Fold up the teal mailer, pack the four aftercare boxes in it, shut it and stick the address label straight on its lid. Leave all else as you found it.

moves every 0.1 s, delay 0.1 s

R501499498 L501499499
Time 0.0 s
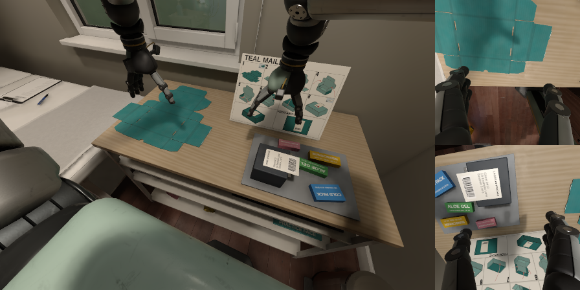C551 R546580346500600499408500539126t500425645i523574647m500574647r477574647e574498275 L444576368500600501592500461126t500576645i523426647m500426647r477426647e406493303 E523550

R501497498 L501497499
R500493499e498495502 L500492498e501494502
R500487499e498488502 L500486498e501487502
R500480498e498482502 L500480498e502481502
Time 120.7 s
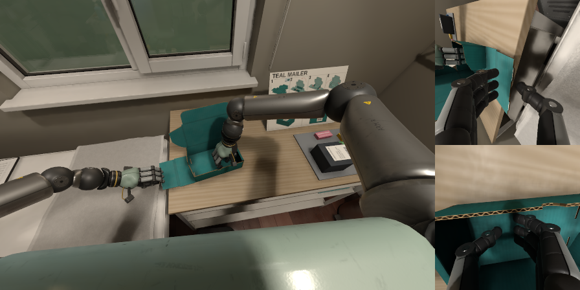C556 R507663337488599496407487466020t500481644i523519646m500518647r477518647e581563323 L436660314572564526440577478031t500525644i523476647m500476647r477477647e357569238 E495555

Rt500487504 L514498506
Rt500487504 L513495504
Rt500487504 L512491504
Rt500487504 L511488504500500499500
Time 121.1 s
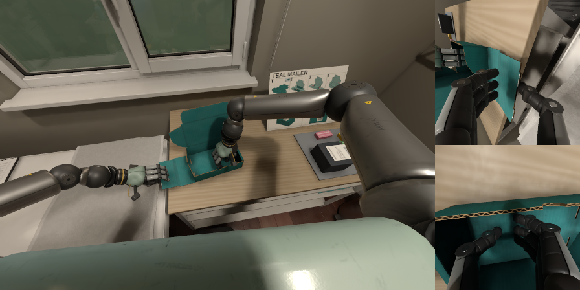C556 R507663337488599496407487466019t500481644i523519646m500518647r477518647e581563323 L441659315572565526439576478031t500525645i523476647m500476647r477477647e358570241 E495555

Rt500487504 L512481505501500497500
Rt500487504 L515471506502500494500
Rt500487504 L518467506504500490500
Rt500487504 L520470506505500485500
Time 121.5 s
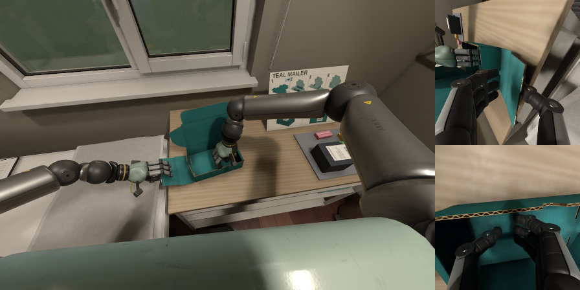C556 R507663337488599496407487466019t500481644i523519646m500518647r477518647e581563323 L446651317575561527443579479032t500526645i523476647m500476647r477477647e357569241 E495555

Rt500487503 L520477507506500483500t500499500
L521481508507500481500
L523485508507500481500
Rt500488504 L526488509506500481500t500499500
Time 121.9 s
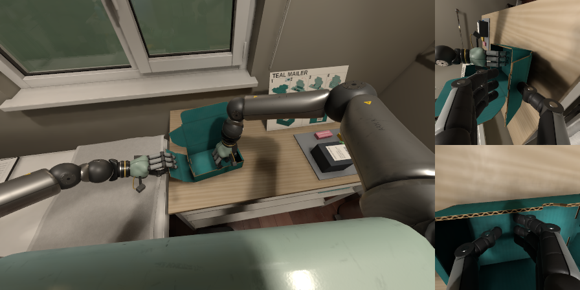C556 R507663337488599496407487466020t500481644i523519646m500518647r477518647e581563323 L454639320587539531463592487032t500526645i523476647m500476647r477477647e358571241 E495555

L527492510506500483500
L528497510505500486500
L524500508504499490500t500499501
L516501505502499495500
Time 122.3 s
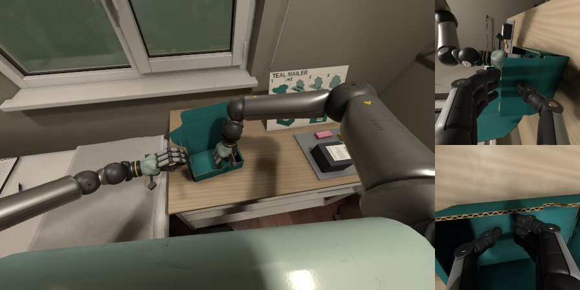C556 R507663337488599496407487466020t500481643i523519646m500518647r477518647e581563323 L466635324594513533487599495031t500525645i523476647m500476647r477477647e362581245 E495555

Rt500488505 L508501503501500498500
hold
L496500498499500502500
Rt500489505 L483498493498500506500
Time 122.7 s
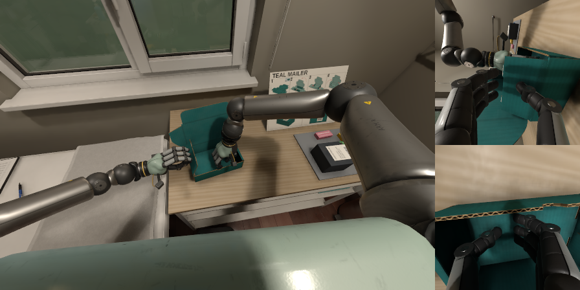C556 R507663337488599496407487466020t500481643i523519646m500518647r477518647e581563323 L469635326594508533493600498030t500524645i523476647m500476647r477477647e364586247 E495555

L469500489497500508500t500501500
L458503487497500508500t500502500
L454507489497500509500
Rt500487505 L451509494496500510500t500501499
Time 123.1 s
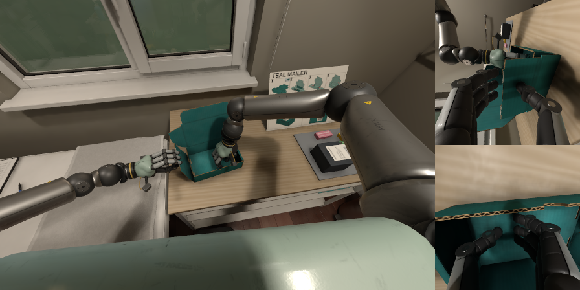C556 R507663337488599496407487466019t500482644i523519646m500518647r477518647e581563323 L457636322593518533483598494031t500525646i523476647m500476647r477477647e359576241 E495555

L453512500496500510500
L455516502496500511500
L466525504496500511500
L481536507496500511500e503508514
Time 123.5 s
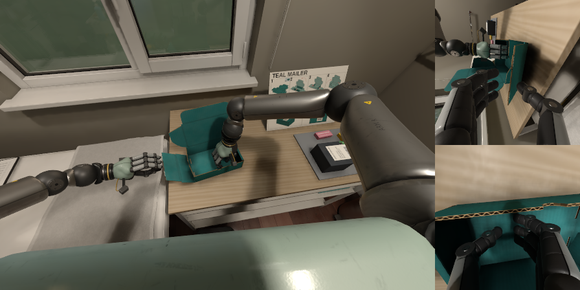C556 R507663337488599496407487466019t500482644i523519646m500518647r477518647e581563323 L436642320588534532468594488031t500526645i523476647m500476647r477477647e356567236 E495555

L500537510497501508500
L515525514498501505500
L518514512499500503500
hold
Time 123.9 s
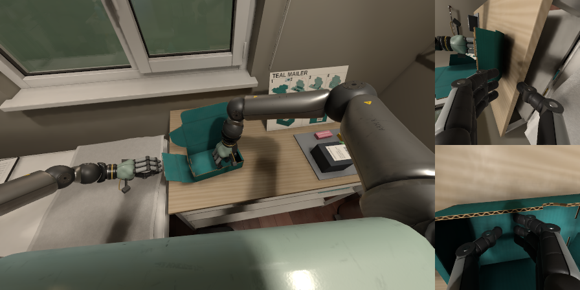C556 R507663337488599496407487466019t500482644i523519646m500518647r477518647e581563323 L434656324584545529457589485031t500526645i523476647m500476647r477477647e359573243 E495555

hold
L500499500
hold
Rt500487504 L509497504t500503500i500496500m500496500r500496500
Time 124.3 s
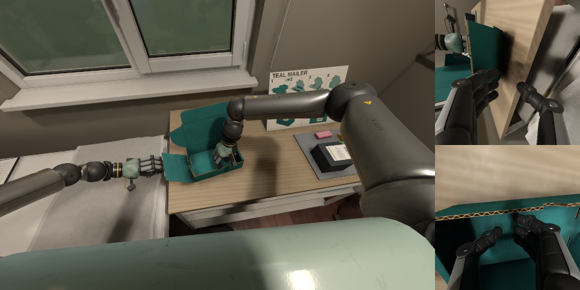C556 R507663337488599496407487466019t500482644i523519646m500518647r477518647e581563323 L436657326583546530456589484031t500526645i523476647m500476647r477477647e359574244 E495555

L522493508t500507500i500493500m500492500r500492500
L531490512500500499500t500508500i500492500m500492500r500492500
L534488513r500494500
Rt500487504 L534486513501500498500
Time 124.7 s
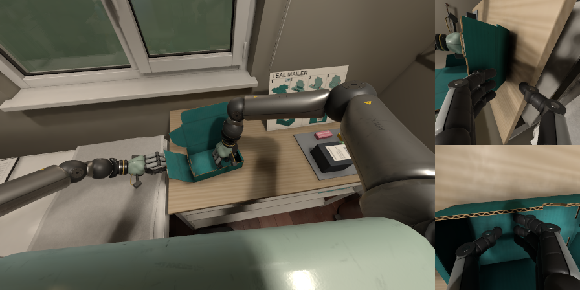C556 R507663337488599496407487466019t500482644i523519646m500518647r477518647e581563323 L443654329584546530457589484042t500531645i523471647m500470647r477470647e360576247 E495555

L534484512502500495500i500498500
L533484512
L533485511500500500500
L530489511497500507500
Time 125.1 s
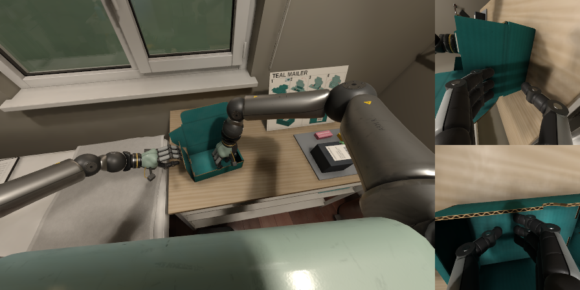C556 R507663337488599496407487466019t500482644i523519646m500518647r477518647e581563323 L458648334586541530461591486048t500534645i523468647m500468647r477468647e363581252 E495555

Rt500487504 L523496508494500517500m500499500e507494527
L516501505492500524500
L512503504491500526500m500498500
L510505503490500527500
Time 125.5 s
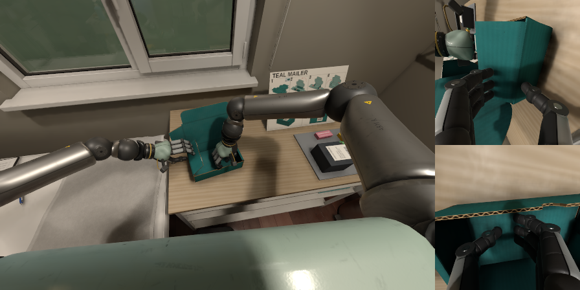C556 R507663337488599496407487466019t500481644i523519646m500518647r477518647e581563323 L467646338575560527444580480047t500534645i523467647m500469646r477468646e366579263 E495555

L509507503490501528500m500498500r500499500
L508509503490501528500
L507510503490500527500r500498500
L507512503490500526500e551483554
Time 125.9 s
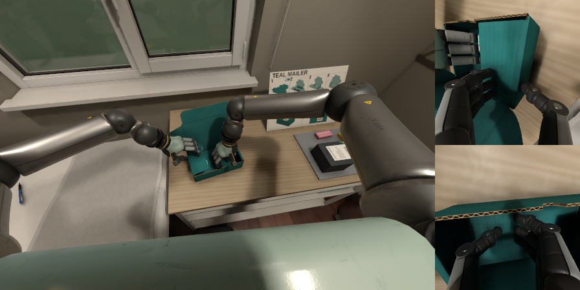C556 R507663337488599496407487466019t500481644i523519646m500518647r477518647e581563323 L470649339547587516418549471049t500534645i523467647m500467646r477468646e378576283 E495555

L506514502491500526500e558474553
L504512502493500521500m500501500r500500501e548476539
L501507501496500511500
Rt500486504 Li500501500m500500501
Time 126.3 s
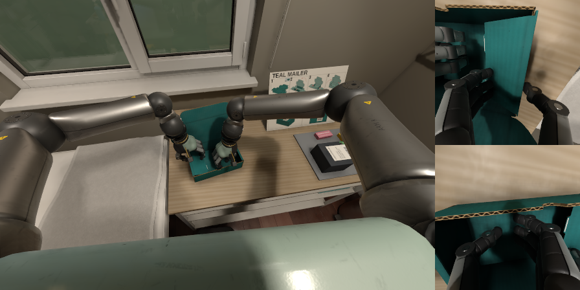C556 R507663337488599496407487466019t500482644i523519646m500518647r477518647e581563323 L472654339515599505407516467050t500535645i523467647m500467646r477466646e398568303 E495555

Lt500495500i500502500m500501500r500502500
Lt500494499i500503499m500502499r500503499
Lm500504499
Lt500495499i500504499r500504499
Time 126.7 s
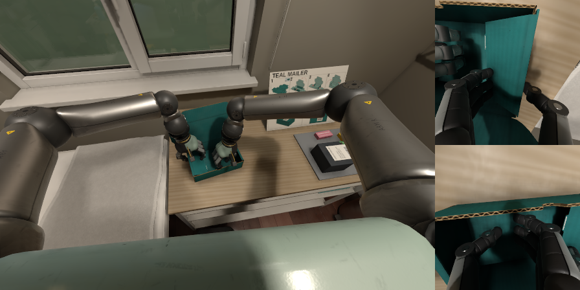C556 R507663337488599496407487466019t500481644i523519646m500518647r477518647e581563323 L472654339512599504407513467049t500534645i523467647m500467647r477466647e401567304 E495555

L498503499500500501500e500495501
L498505499i500503500e502495502
L498505499t500496500m500503500r500503500e502495502
L497505499499500501500i500503500m500503500e501497501
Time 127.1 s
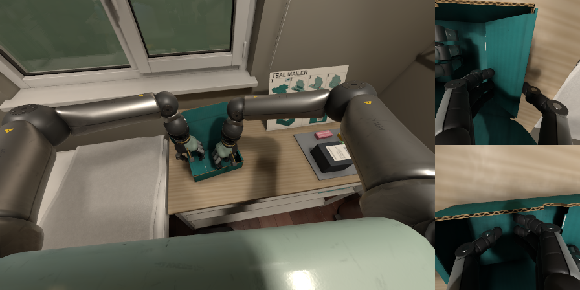C556 R507663337488599496407487466019t500482644i523519646m500518647r477518647e581563323 L472655339511599504406512467045t500531644i523469646m500469646r477468646e401566305 E495555

L497505499t500497500i500504500m500503500r500503500e501499501
L497505499t500497500m500504500r500504500
L497504499t500497500i500504500m500504500
L497504499t500496500
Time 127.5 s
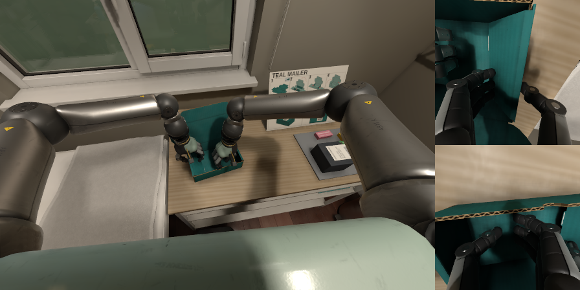C556 R507663337488599496407487466019t500482644i523519646m500518647r477518647e581563323 L471656339511599504406511467040t500529644i523471646m500471646r477470646e401564305 E495555

L498503499m500503500r500503500
L498502499t500497500i500504500m500504500r500504500
L498502499t500497500
L497502499i500504499m500504499r500504499
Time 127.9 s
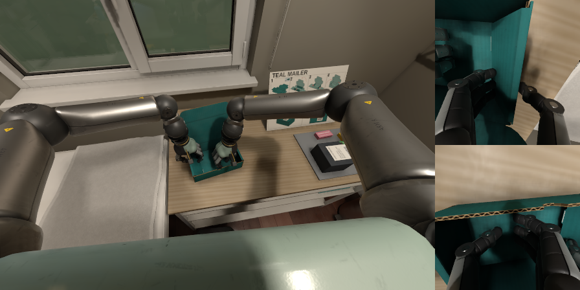C556 R507663337488599496407487466019t500482644i523519646m500518647r477518647e581563323 L470658338510599504406511467035t500525644i523473646m500473647r477472647e400565304 E495555

L497502499t500497499i500504499m500504499r500504499
Li500505499m500504499r500504499
Rt500485505 L498500499
L498499499t500499500i500504500m500504500
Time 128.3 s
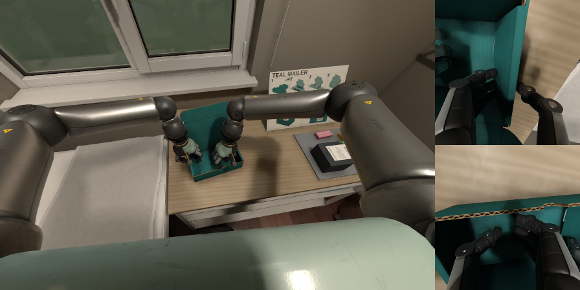C556 R507663336488599496407487466019t500482644i523519646m500518647r477518647e581563323 L469658338510599504406511467031t500523644i523474646m500474646r477474646e399565304 E495555

L498499499t500499500r500503500
L498499499
L497499499t500498500i500504499m500504499r500504499
Lt500497500i500505499m500505499r500504499
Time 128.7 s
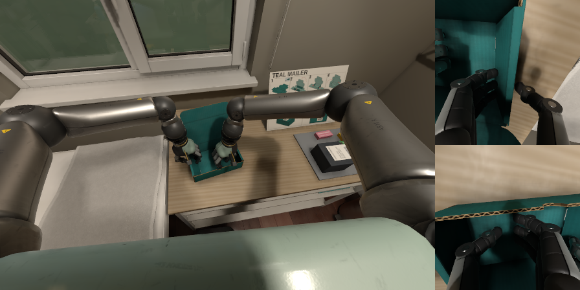C556 R507663336488599496407487466019t500482644i523519646m500518647r477518647e581563323 L468658338510599504406511467029t500522643i523475647m500475647r477475647e399565304 E495555

Lt500496499i500505499r500505499
R500500500500500500500 L500500500t500496499i500506499m500506499r500505499
Lt500495499i500506499m500506499r500505499
Lt500495499i500506499m500506499r500506499
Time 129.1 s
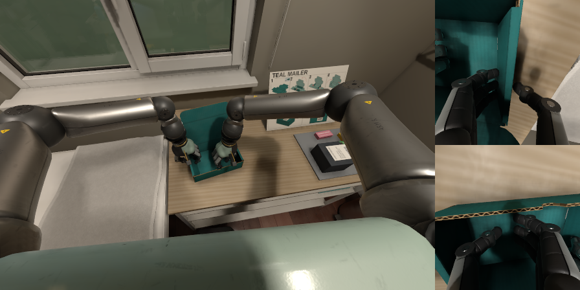C556 R507662336488599496407488466022t500479645i523519646m500518647r477518647e580563323 L468658337510599503406511467023t500518643i523478646m500478646r477477646e398565303 E495555

Rt500491502 Lt500495499i500506499m500506499r500505499
Rt500492502 Lt500494498i500507498m500506498r500506499
Rt500493501 Lt500493498i500507498m500507498r500506499
R503507499t500494501 L499499499t500492497i500508498m500507498r500507499
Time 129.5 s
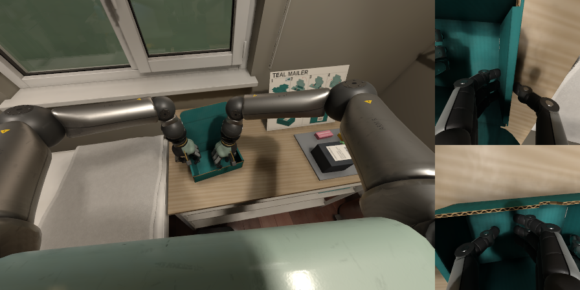C556 R506662336488599496407488466024t500476647i523519646m500518647r477518647e581562322 L468658337510599503406511467018t500516643i523480646m500480646r477480646e399565303 E495555

R505513499499500502500t500495501 L498499499t500491497m500507498
R505515498t500495501 L498499499t500490496i500508498m500508498r500507498
L499499499500500501500t500489496i500509498m500509498r500508498
Rt500492503 Lt500488495i500510497r500509497
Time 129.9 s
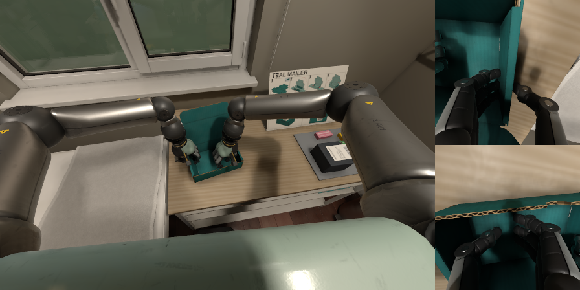C556 R507663337488599496407487466020t500481644i523519646m500518647r477518647e581563322 L468658337510599504406511467017t500516643i523481647m500481646r477481646e398565303 E495555

L499499500t500487495m500510497r500510497
Li500511497
Lt500486494i500511496m500511497r500510497
L499498500t500485493i500512496m500511496r500511496
Rt500491504 L499497500
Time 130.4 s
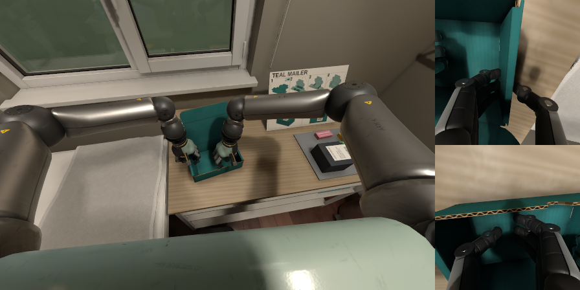C556 R507663337489599496407488466019t500481643i523519646m500518647r477518647e581563323 L468658337510599504406511467016t500515643i523481647m500481647r477481646e398565303 E495555

L499496500t500483492m500512496
L499495500
Lt500482491i500514495m500513496r500513496
Rt500491505
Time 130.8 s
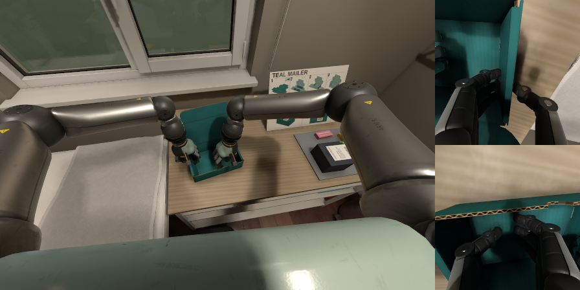C556 R508663337489599496407488466019t500482643i523519646m500518647r477518647e581563322 L468658337510599503406510467016t500515643i523481647m500481647r477481646e398565303 E495555

Rt500490505
Lt500481491
hold
hold
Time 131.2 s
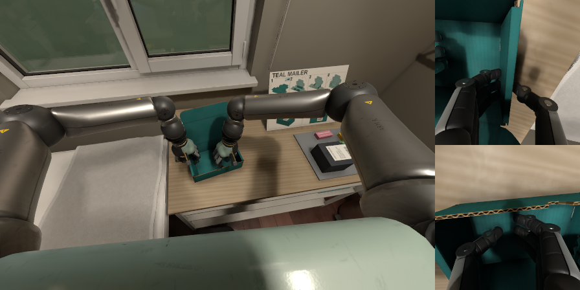C556 R508663337489599496407488466018t500482644i523519646m500518647r477518647e581563322 L468658337510599503406510467015t500515643i523482647m500482647r477482646e398565303 E495555

Rt500489505
hold
Rt500488505 Lt500481491i500513496m500512496r500512496
hold
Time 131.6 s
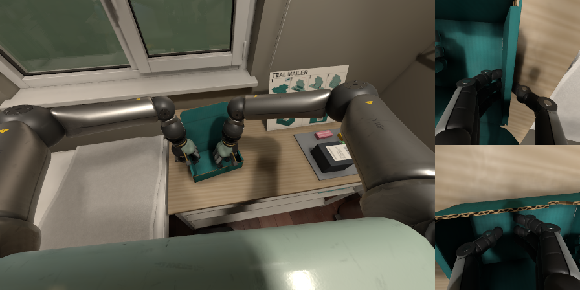C556 R508663337489599496407488466018t500482644i523519646m500518647r477518647e581563322 L468658337510599503406510467012t500514643i523484646m500484646r477484646e398565303 E495555

hold
L500498500t500480490m500511496
Rt500487505
hold
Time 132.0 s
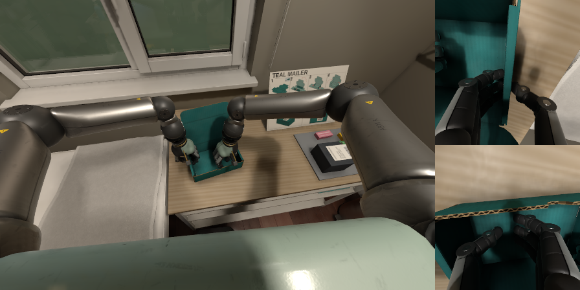C556 R508663337488599496407488466018t500482644i523519646m500518647r477518647e582563322 L467658337510599504406510467008t500513643i523487646m500487646r477487646e398565303 E495555

Rt500487504 L501496501
Rt500487504
L501496501t500481490i500509497r500508497
Rt500487504 Lt500481490r500508497
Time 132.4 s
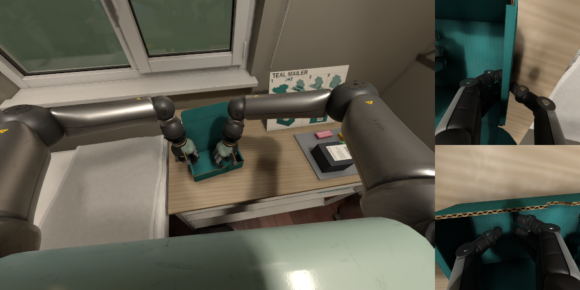C556 R508662337488599496407488466019t500481644i523519646m500518647r477518647e582563323 L467657337510599503406510467004t500511643i523489645m500489645r477489645e398565303 E495555

hold
Lm500508497
Lt500481490r500508497
hold
Rt500490504m500499500r500498500
Rt500500502i500497501m500497500r500497500 L501498500502500494500t500485493i500507498m500506498r500506498
Rt500500501i500499500m500498499r500498499 L500501499504500487500t500487494i500506498m500505499r500505499
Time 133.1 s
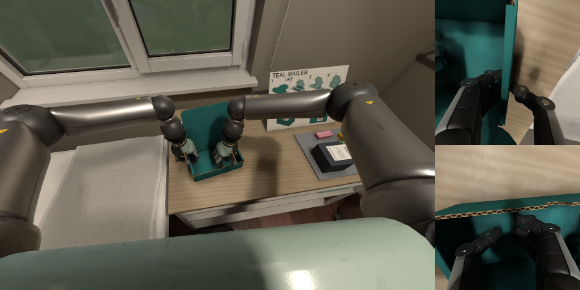C556 R508662337488599496407488466019t500481644i523519646m500518647r477517647e582563322 L467657337510599504406511467004t500511643i523489646m500489645r477489645e398565303 E495555

R500513496t500504500i500498500m500497499r500496499 L499502498506500483500t500489495i500504498m500504499r500504499
R499512496t500508497i500496498m500495498r500494498 L499503498507500482500m500503499
R499493496t500510497i500495498m500494498r500494498 L499505498506500482500t500490496r500504499
R498466495498500504500 L499506498506500482500t500491496i500504498r500504498
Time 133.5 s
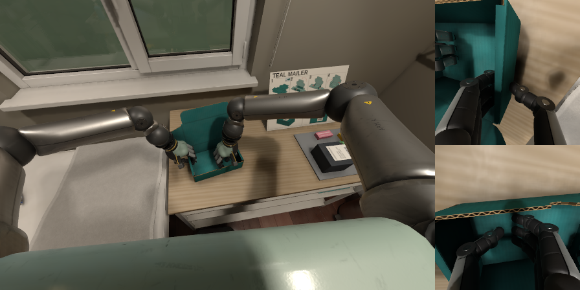C556 R508663337489599496407489466009t500487642i523515646m500513645r477512646e581563323 L467658337533593512412536469005t500510642i523488646m500488646r477488646e385569292 E495555

R489448491497501508500 L498505497505500487500t500493497i500506498m500505498
R476450480495501513500t500492504i500502502m500504502r500505502e516486496 Lt500495498r500507497
R465466473494501516500t500491504e510496497 Lt500496499m500507497
R458478473494501516500 L500503498i500508497
